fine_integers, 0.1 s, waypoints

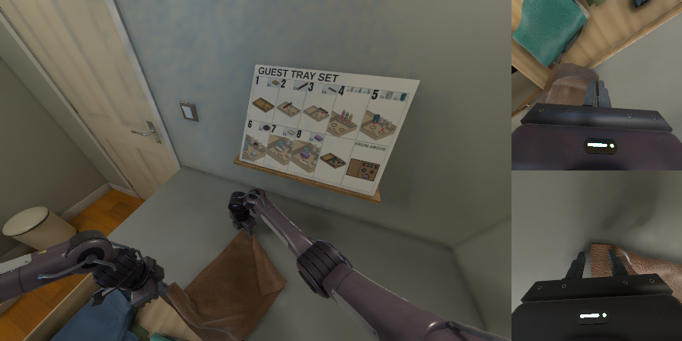R 522 49 817, 2 -8 -100, -63 -78 5, 44. L 277 298 897, 1 -15 -99, 88 47 -7, 3. Base. Head 0 43. Camera 138 3 1544, 73 0 -68, 0 -100 0
52199,4931,81662,28937,-10202,716,4380,27667,29840,89681,15652,26185,-1990,269,0,0,0,11,7500

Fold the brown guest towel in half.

52224,4929,81236,28940,-10196,714,4377,27680,29843,89680,15669,26170,-1968,0,-14,0,0,-90,7501
